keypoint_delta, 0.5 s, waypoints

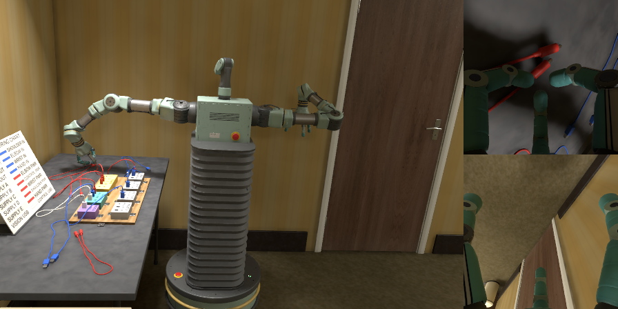R 433 445 2154, 0 100 0, -9 0 100, 142, tips 0 -82 147, 71 41 147, -71 41 147. L -761 690 2054, 26 84 47, 11 -51 85, 21, tips 0 20 132, 15 -9 132, -15 -9 132. Base. Camera 719, 2 27 96, 100 -7 0

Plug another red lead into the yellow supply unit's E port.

R500500500 L519514497470501510462506504t500501501i502499501m498499501 B500500500
